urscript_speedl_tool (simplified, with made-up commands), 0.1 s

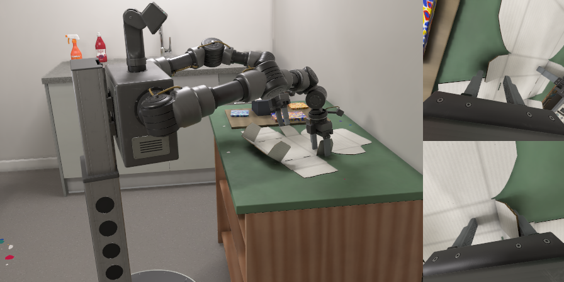R 394 635 1555, 13 99 1, 35 -4 -94, 74. L 291 609 1803, 17 88 -44, 31 -47 -83, 45. Base. Camera 652, -1 35 94, 100 4 0

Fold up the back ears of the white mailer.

right: speedl(in_tool([0.000, 0.000, 0.000, 0.00, 0.00, 0.00]), a=5)
right: rq_move(82)
left: speedl(in_tool([0.000, 0.000, 0.000, 0.00, 0.00, 0.00]), a=5)
left: rq_move(150)
set_base([0.000, 0.000, 0.00])
